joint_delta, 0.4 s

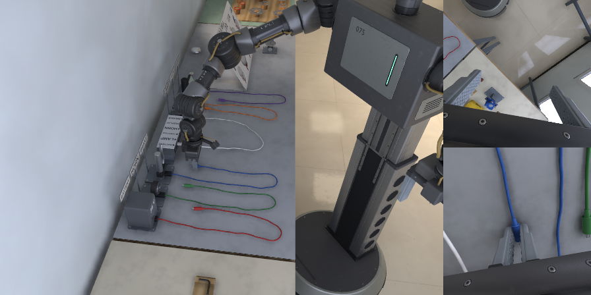R joints 67 27 -100 56 -62 -7 156, 573 -309 864, 0 0 -100, 59 81 0, 11. L joints -18 134 21 114 -68 36 137, 416 453 1332, 0 0 -100, 0 100 0, 110. Torso joints 921. Camera 993 658 1956, -35 -63 -69, -87 48 0

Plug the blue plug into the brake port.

R542576534627434478542489 L501500500501500500501500
